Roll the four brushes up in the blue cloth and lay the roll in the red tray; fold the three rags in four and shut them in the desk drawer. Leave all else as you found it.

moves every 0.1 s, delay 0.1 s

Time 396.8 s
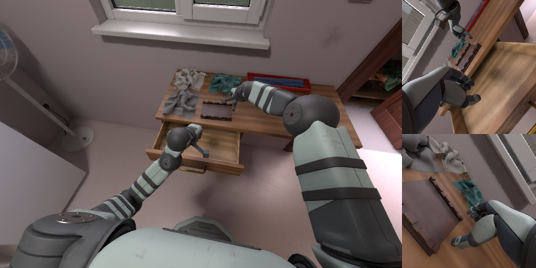C555 R538636392500600509497491600062t513502605i518576605m503577605r489577602e552560300 L494637338502599511467511406022t512478605i518443605m504443606r490443602e437641275 E510555

L515484519512502502500e498489519
L519481521514503501500e497485524
L522478522516504501500e495481529
L525478523517505501500e494477531
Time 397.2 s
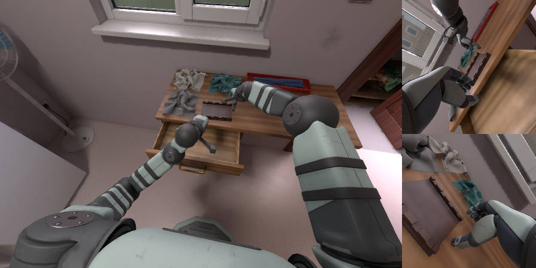C555 R538636392500600509497491600062t513502605i518576605m503577605r489577602e552560300 L500630346500596528464527411022t512478605i518443605m504443606r490443602e435636284 E510555

L525480522516507501500e492472532
L523484520514509501500e491467531
L518490519510510502500e490464531
L510497520506509503500e489460528
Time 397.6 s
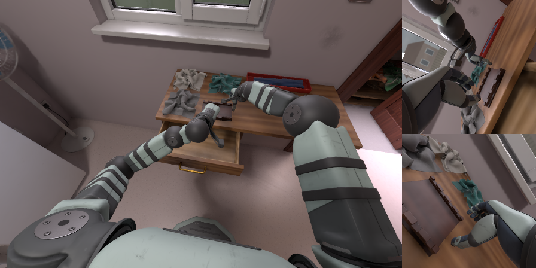C555 R538636392500600509497491600062t513502605i518576605m503577605r489577602e552560299 L511622357502587549454544423022t512478605i518443605m504443606r490443602e431624298 E510555

L500503520501507503500e488457525
L490507520496505503500e488456521
L481509520490502503500e490456518
L475508518485499503500e494456515
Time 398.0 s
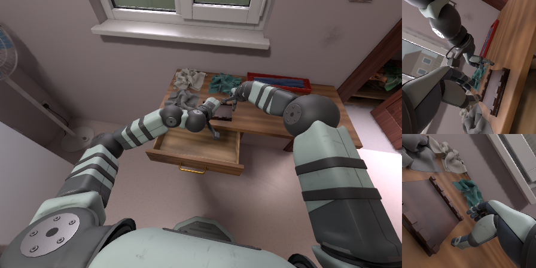C556 R538636392500600509497491600062t513502605i518576605m503577605r489577602e552560299 L509624366502588548444541428022t512478605i518443605m504443606r490443602e425605309 E510555

L475506514482496502500e497459513
L479503509481495500500e501462510
L484499503480494499500e507469508
L487496500482493499500e507474507
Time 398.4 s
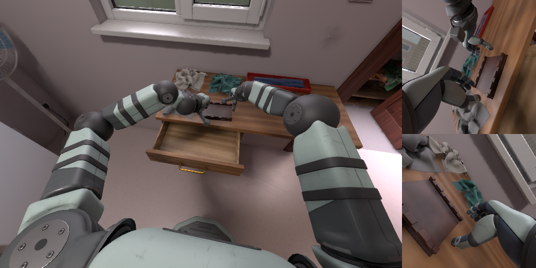C556 R538636392500600509497491600062t513502605i518576605m503577605r489577602e552560299 L499627370499597523448520417022t512478605i518443605m504443606r490443602e424588314 E510555

L490495497485493499500e507478505
L492494497488494499500e507482503
L495495497492496499500e504488502
L497497498496498500500
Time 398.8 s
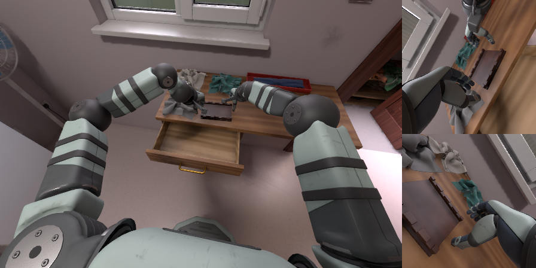C556 R538637392500600509497491600062t513502605i518576605m503577605r489577602e552560299 L495626369500600502456502410022t512478605i518443605m504443606r490443602e426579316 E510555

L499499498
L500499499500500500500
hold
hold
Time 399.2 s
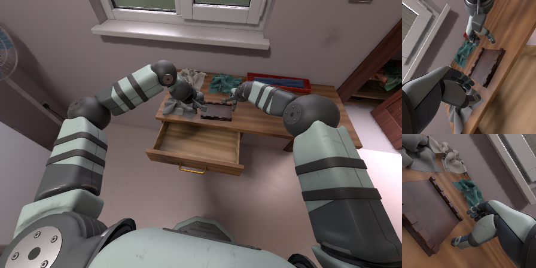C556 R538636392500600509497491600062t513502605i518576605m503577605r489577602e552560299 L495625369500600500457500410022t512478605i518443605m504443606r490443602e426577316 E510555

L501499498 B501500500
B506500500
B515501500
B525501500
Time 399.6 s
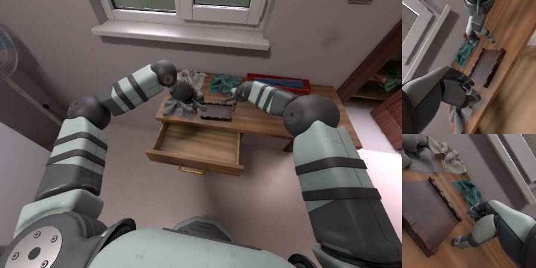C555 R538636392500600509497491600062t513502605i518576605m503577605r489577602e552560300 L495625369500600500457500410022t512478605i518443605m504443606r490443602e426577316 E510555

B534501500
B541501500
B545502500
B547502500
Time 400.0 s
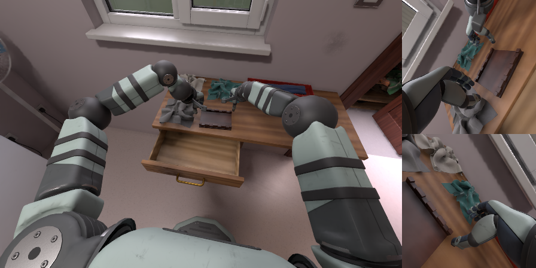C556 R538637392500600508497492600062t513502605i518576605m503577605r489577602e551561297 L495626369500600500457500410022t512478605i518443605m504443606r490443602e426577314 E510555

B547502500
B545501500
B541501500
B535501500
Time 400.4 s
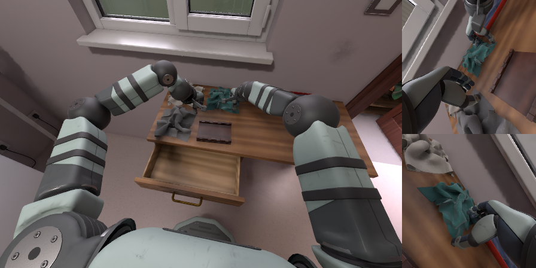C556 R538636392500600508497492600062t513502605i518576605m503577605r489577602e552560299 L495625369500600500457500410022t512478605i518443605m504443606r490443602e426577316 E510555

B528501500
B519501500
B509501500
hold
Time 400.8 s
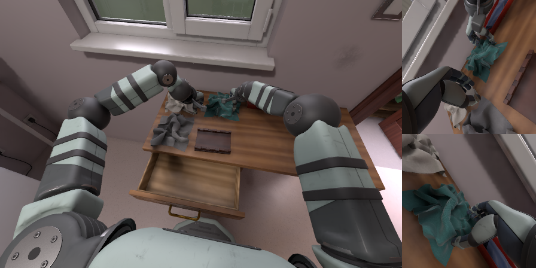C556 R538637391500600508497492600062t513502605i518576605m503577605r489577602e552559297 L495625368500600500457500410022t512478605i518443605m504443606r490443602e426576314 E510555

L500498497
hold
hold
hold
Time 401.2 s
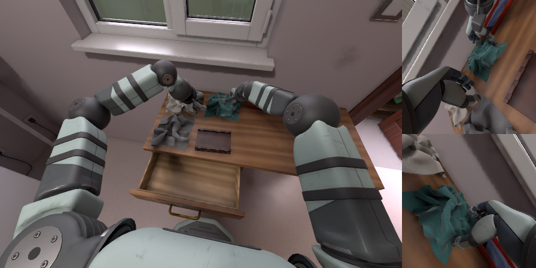C555 R538636392500600509497491600062t513502605i518576605m503577605r489577602e552559300 L495625369500600500457500410022t512478605i518443605m504443606r490443602e426577317 E510555

hold
hold
hold
hold
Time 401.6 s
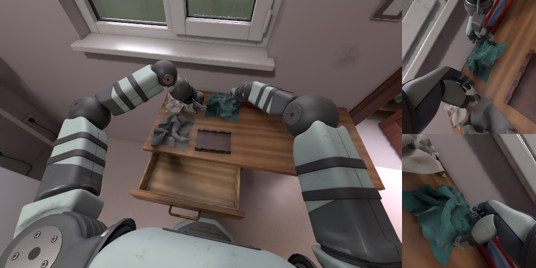C556 R538636392500600508497492600062t513502605i518576605m503577605r489577602e552560299 L495625369500600500457500410022t512478605i518443605m504443606r490443602e426577316 E510555

R504499490499498500500m500499500r500499500 L505506505500502500500
R507500482498497500500t500504500i500496500m500496500r500496500 L510512511501505500500
R507499479498496500500t500507500i500493500m500492500r500492500 L513514512501506500500
R507500480498496500500t500510500i500490500m500490500r500490500 L512513511501506499500
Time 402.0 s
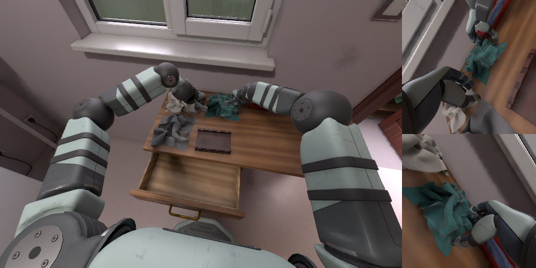C556 R539637387500600507494493600058t513504605i518574605m503574605r489574602e554556298 L497629372500600501453501412022t512478605i518443605m504443606r490443602e428578316 E510555

R506500483498496500500t500511500i500489500m500489500r500489500 L510513510501506499500
R506500486498497500500t500511500i500489500m500489500r500489500 L509512509501506499500
R505500489498497500500t500510500i500495500m500495500r500495500 L508511508501506500500
R504502492498497500500t500503500i500495500m500495500r500495500 L507511507501505500500
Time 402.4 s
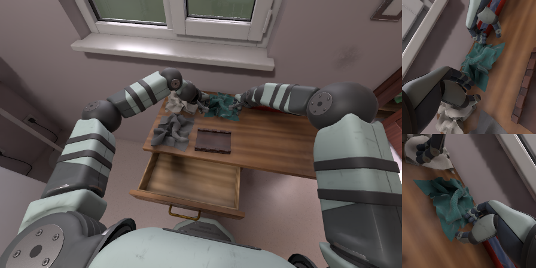C556 R541637382500600504489496599035t513515605i518562605m503562605r489562602e558551296 L501634377501600501446502416022t512478605i518443605m504443606r490443602e432580317 E510555

R504502494t500503500 L505511506
R503503495t500503499m500499499 L504511505
R503504496t501513497i500493498m501497499 L504510505
R503507496t500502500i500499500m500499500 L504508505
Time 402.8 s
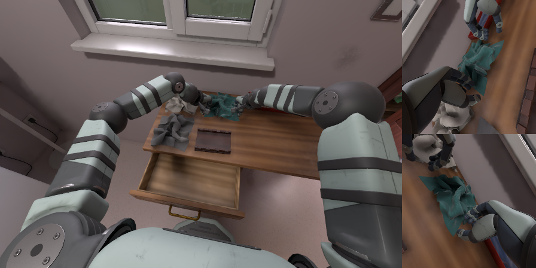C556 R543638379500600503487497599023t513521604i518557605m503558605r489558602e560550296 L504639380501600502443502418022t512478605i518443605m504443606r490443602e435582317 E510555

R503508497t500506499i500496499m500498500 L504508504
R502508498t499495501i500503501m500500501 L503508503
R501509498 L501508502
R500509498 L501507501
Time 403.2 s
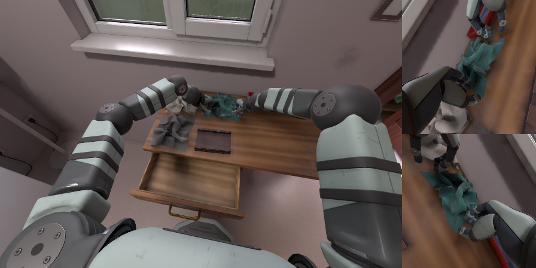C556 R544642378500600502487497599018t513525604i518555605m503556605r489557602e560552296 L505643382501600502443502418022t512478605i518443605m504443606r490443602e438584318 E510555

R500505498 L501504500
hold
hold
hold
hold
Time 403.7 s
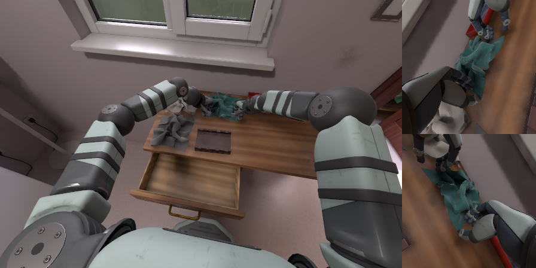C556 R544644378500600502487497599022t512522604i518557606m503556605r489557602e560553297 L505645383501600502443502418022t512478605i518443605m504443606r490443602e439585318 E510555

hold
hold
L499498499
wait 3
R500504499 L500505498e503507499
R500509499 L501509498500501500500
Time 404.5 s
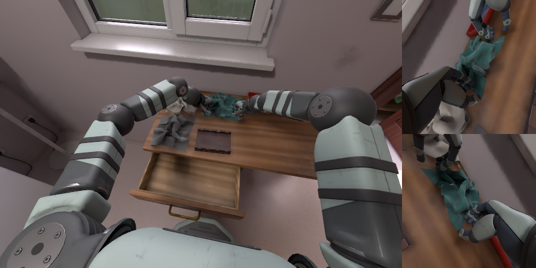C556 R544644378500600502487497599022t512522604i518557606m503556605r489557602e561553297 L505645383501600502443502418022t512478605i518443605m504443606r490443602e439584318 E510555

R500510500 L501510499
R500507501 L501508499
R499505500 L501506499
R499503501 L501503500
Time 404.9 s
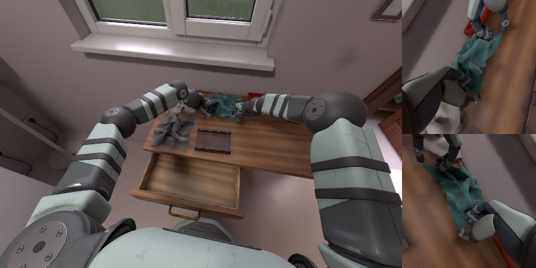C556 R544648378500600502487498599022t512522604i518557606m503556605r489557602e560557298 L505649383501600502442502419022t512478605i518443605m504443606r490443602e440588317 E510555

R499501503 L502501501
R499501504 L503501503
R499501505 L504500504
R500500505 L504499505
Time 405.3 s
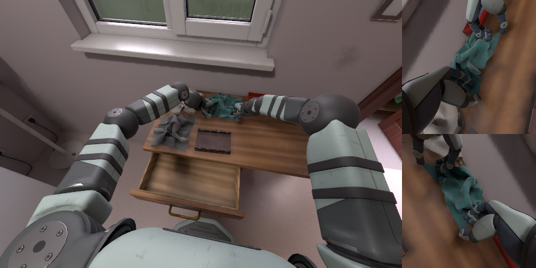C556 R543650380500600502487498599022t512522604i518557606m503556605r489557602e559559299 L506650384501600502442502419022t512478605i518443605m504443606r490443602e442588317 E510555

R500499503
L501499500
hold
hold
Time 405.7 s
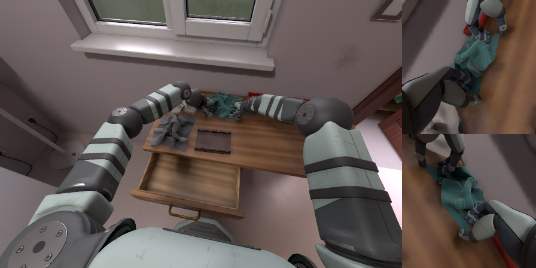C556 R543650382500600502487498599022t512522604i518557606m503556605r489557602e559561299 L508650386501600502442502419022t512478605i518443605m504443606r490443602e444587318 E510555

hold
R500500499 L500500498
R500501499 L500501498
R500502498 L500502499
R500502498
L500501498
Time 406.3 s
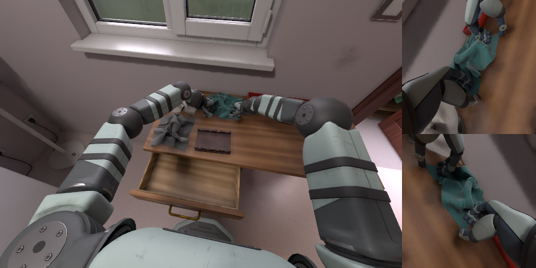C556 R543650382500600503487497599022t512522604i518557606m503556605r489557602e559561299 L508651386501600502442502419022t512478605i518443605m504443605r490443602e444588318 E510555

R500503499 L500502498
Rm500501500
Lt501501500m500501500
Ri500501500
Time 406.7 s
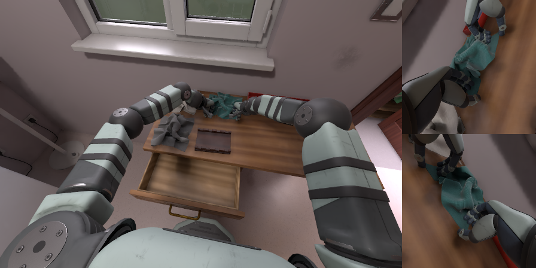C555 R543650383500600503487497599021t512522604i518556605m503556605r489557602e559562300 L508651386501600502442503418022t512477605i518443605m504443605r490443602e445588318 E510555

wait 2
Rr500497500 L500502499t501498500i500502500m500501500r500503500
R500502499t501507499i500497500m500499500r500494500 L501502500t501490498i500506499m500503499r500507500
R500502500t502514496i500493498m500497499 L501502500t502482495i500510497m500505498
R500502501t502522492i499488496m500494498r500496500 L501501501t503475490i500514495m500508497
R500502501t502517494i499490497m500494499 L501501501i499511496r500503500
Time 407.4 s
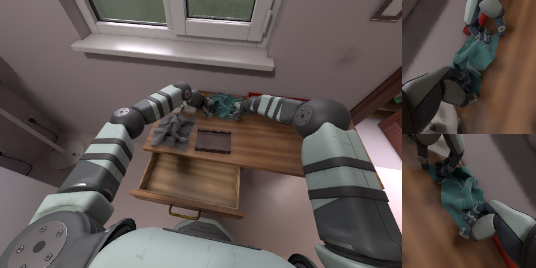C555 R543650383500600503487497599013t513528603i518553605m503555604r489553602e558562300 L508651387502600502442503419009t513469603i518449604m504447604r490448602e445588318 E510555

R500501500t499489504i500505502m500502502 L501500500t501487494i499509497m500505499
R500500500t499488505i501503502m500501502r500496500 L501499500r500502500
R500501501t499494504i501501502m500498502r500495500 L501500501t499512506i501496502m500497503r500503500
R500502502r500495500 L502500502t500509506i501499502m500500503r500505500
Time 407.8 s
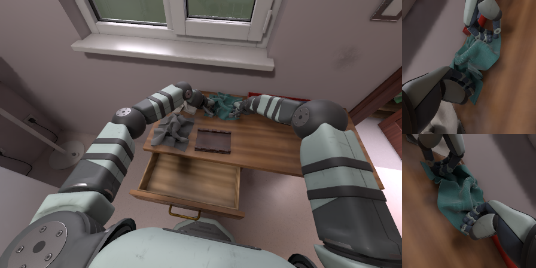C555 R543650384500600503487497599006t513531603i517550604m503551604r489550602e558563300 L508652387501600502442502419000t513458599i517453603m504453602r490451602e447588318 E510555

R500502501t499502501i500498501m500496501r500495500 L502500501t500505504i501500502m500501502r500505500
R500503501t500504500i500496500m500495500r500495500 Lt500499501i500502501m500503501r500505500
R500503500t500505500i500496500m500495500r500494500 L501502499t500496500i500504500m500504500r500505500
Rt500505500i500495500m500495500r500495500 Li500505500m500505500r500505500
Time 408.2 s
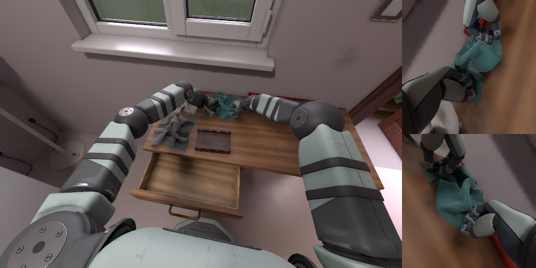C555 R543650385500600503487497599002t513531605i518547605m504546605r489543602e558564300 L509651388501600502442503418000t512465604i518453605m504454605r489457602e449587318 E510555

R500502498t500506500i500495500m500495500 L500502499t501495500i500505500m500505500
Rt500507500i500494499m500495500 L499502499500500500500i500506499m500505500
Rt500508499i500496499m500499499 Lt501493498i499504498m500501499
Rt502516494i499491496m500496497 Lt502482493i498511495m500506497
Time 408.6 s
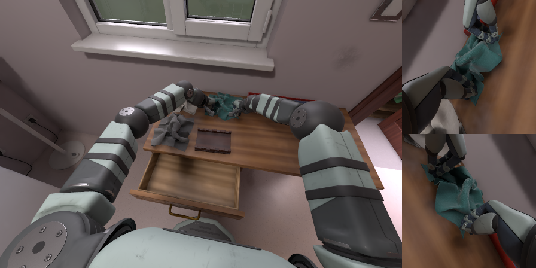C555 R543650385500600503487497599000t512535606i518543606m503540606r489538602e557564300 L509651389502600502442503419000t512464605i518456606m503459606r489462602e449587318 E510555

Rt503528488i498484493m501492496 Lt504472488i498517493m501508496
Rt504532484i497481491m501490495 Lt505470485i498519491m501510495
R500502499
L500502498
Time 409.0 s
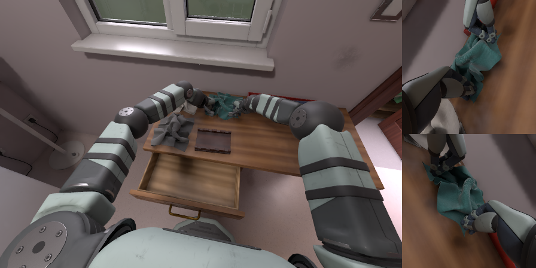C555 R543650385500600503487497599000t511540604i518542605m504539605r489538602e557564300 L509651389502600502442503419000t511460604i517457606m504461605r489462602e449587318 E510555

hold
hold
Rt504526487i497485492m500492496 Lt504474486i496516492m500508496
R500502497t503514493i498493496m500498498r500504500 L499502496t503485493i498509496m499503498r500496500
R500502495t501503499i499497499m499500500r500503500 L498502495t501497498i498504498m500500499r500497500
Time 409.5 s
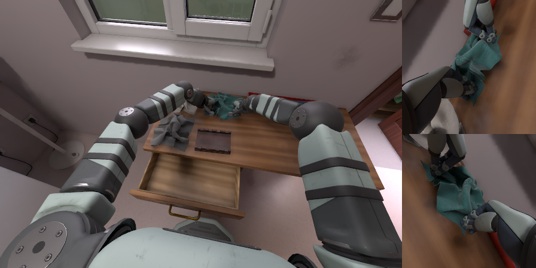C555 R543650385500600503487497599000t512541604i519540605m504539605r489538602e557564300 L509651388502600502442503419000t512458604i519459605m503461605r489462602e449587318 E510555

R500502494t501493500i500504500m500506500r500507500 L497502495t501508500i498496500m500494500r500493500
R501502494t501495500i500501500m500504500r500503500 L497502495t501504501i499501500m500498501r500499500
R501502495t501492501i500504500m500507501r500505500 L496502495t501506501i499499500m500495501r500497500
R501501495t501496501i499503500m500503502r500501500 L496502496t501506501i499499499m500495501r500497500
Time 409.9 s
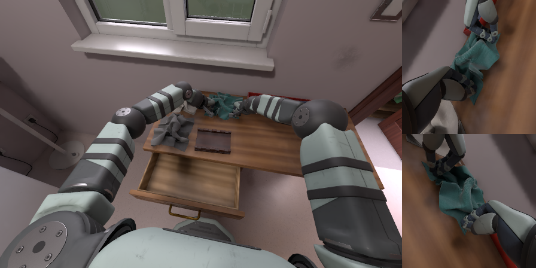C555 R543650384500600503487497599000t512538603i518542606m504541604r489544602e558563300 L509651387502600503442503419000t512461604i519456606m503459604r489457602e446588318 E510555

R501501495t501493501i500507499m500505501r500503500 L497502495t501509501i499492500m500492501r500494500
R501502494t502494501i500509500m500502501r500501500 L497502495t501503501i499495500m500498501r500499500
R501502494t502492500i500511497m500506500r500504500 L497503495t501505501i499493498m500497501r500498500
R501502495t501495501i500508499m500503501r500501500 L497503496i499496497m500499500
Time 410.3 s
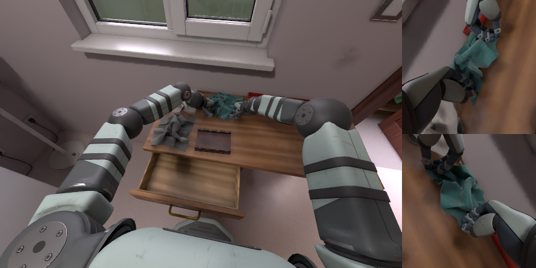C555 R543650382500600503487497599001t512534604i518548605m504546605r489547602e559561300 L508651386502600503442503419001t512467604i517452606m503453606r489453602e444588318 E510555

R501502495t501491501i500506500m499506501r500504500 L497503495t500508500i500494498m500494500r500495500
R500501495t501489501i500501501m499508500r500505500 L497502495t500507500i501499501m500496500r500497500
R500501494t501484501i500503501m499513500r500508500 L497502495t500511501i501498502m500493500r500495500
R501501495t500487501i500500501m500510501r500504500 L497502495t501512501i501498501m501492500r500496500
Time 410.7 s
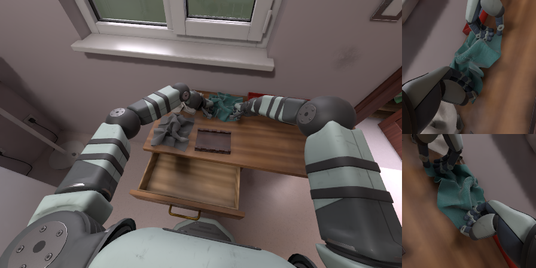C555 R544650381500600503487497599013t513528604i518555604m503552604r489552602e559560299 L507651385502600502442503419008t512469603i517448604m503450605r489449602e442588318 E510555

R501502495t500486501i500503501m500506501r500505500 L497502495t501516501i500494501m501489500r500493500
R500502495t500486499i500506500m501504500r500507500 L497502496t501519500i500490500m501487500r500492500
R500502496t500484499i500509500m500507500r500509500 Lt500520499i500490500m500489500r500490500
Rt500485499i500509500m500507500 Lt500517499m499496500
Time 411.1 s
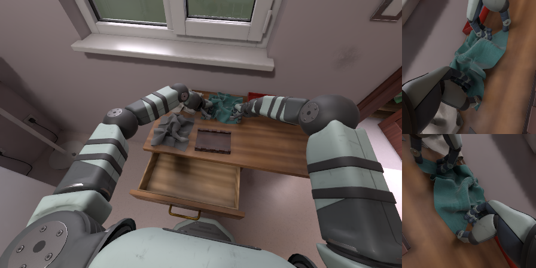C555 R544650380500600503487497599032t514515604i518558605m503560605r489560602e560559299 L506651384502600502442503418032t513484604i518440605m504437605r489441602e441588318 E510555

Rt499498500i500508500m500506500 Lm499500501
Rt499507501i500506500 Lt500499501i500504500r500501500
Rt500509501m500502501 Lt500479500i500510499m500503500r500505500
Lt500500501i500499500m500500501r500499500
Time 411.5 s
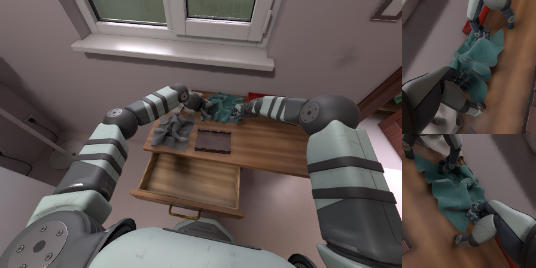C555 R544650379500600503487497599045t513508604i518566605m503566604r489565602e560559299 L506651384502600503442503418047t513495603i518437605m504435605r489436602e440588318 E510555

Rt500506500 Lt500501500
Ri500500501m501500501 Lt500501500m500499500
Rt500504501i500498501m501500501 Lt500496500i500502500m500501500r500501500
Rt500503500i500497500m500500501 L500502498t500486499i500509499m500504499r500505500
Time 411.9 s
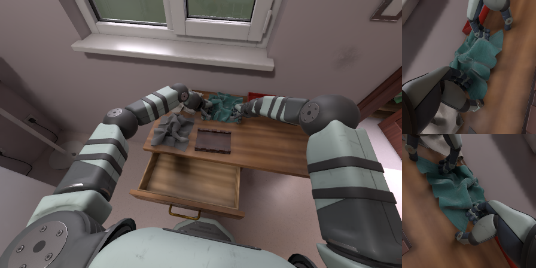C555 R544650380500600503487497599039t513514604i518567605m504566605r489565602e560559299 L506651384501600502442503418040t513489604i518437605m504437605r489436602e441588318 E510555

Rt500502500i500497499m500499500 Lt501477496i500514498m500507499r500507500
Ri500497500 Lt501481496r500507500
Ri500499500 Lt501492498i500505499m500505499r500507500
Rt500501500 Lt500502501i500501500m500503500r500507500
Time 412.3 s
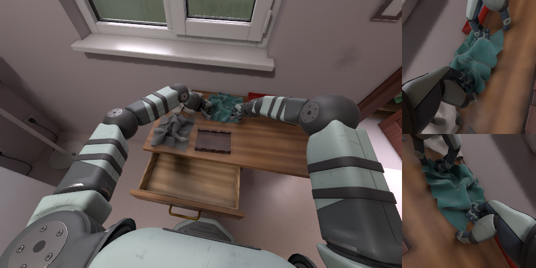C555 R544650380500600503487497599036t513516605i518564605m504565605r489565602e560559299 L506652384501600502442503418012t514471602i518449604m504443604r489442602e441588318 E510555

Rm500499501 Lt499506502i500500501m500502501r500506500
Rt499500500 Lt499505502
Lt499505502i500499501r501503500
Rt500499500m500499500 Li500499501m500501501r501503500
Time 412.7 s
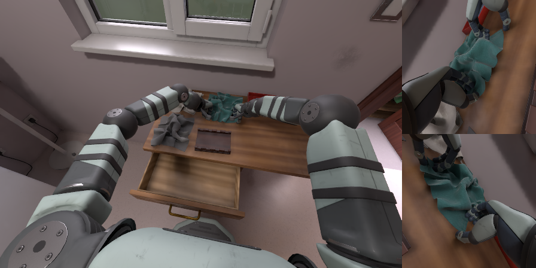C555 R544650380500600503487497599036t512516605i518564605m504565606r489565602e560559299 L506651384502600502442503419012t513473603i518450604m504446604r489450602e440588318 E510555

hold
Rt500497500i500502500m499500500r500501500 Lm500501500r500502500
R500500498499499500500 L500502498499500501500m500501500r500502500
R500498499498499500500t501496500m500501500 L500502498498500501500
R501498502498500500500t501498500 L500502499498500501500t500503501
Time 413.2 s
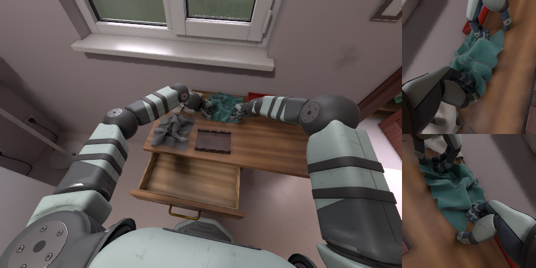C555 R544650379500600503486497599038t512514605i518565605m503565605r489565602e560559299 L506651384501600502442502418013t513474603i518450605m504447605r490453602e441588318 E510555

R501499504498500500500
R501499504 L499502498499500501500
R501499504499500500500 L499502498499500501500i500500501
R500501502
